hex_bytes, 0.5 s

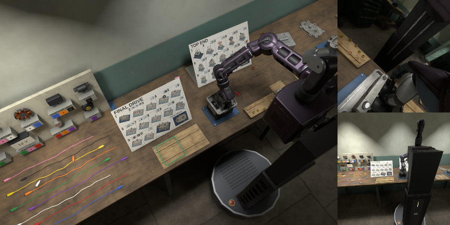R 270 1234 739, -1 100 5, 54 5 -84, 38, tips 12 13 104, 20 60 104, 4 67 105, -9 36 47, -18 35 43. Base. Camera 1407, -5 88 48, 100 5 0

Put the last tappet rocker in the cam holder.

8037FE7F18008008007A180376C80E8018248007FE88480B800800800800800800800800800
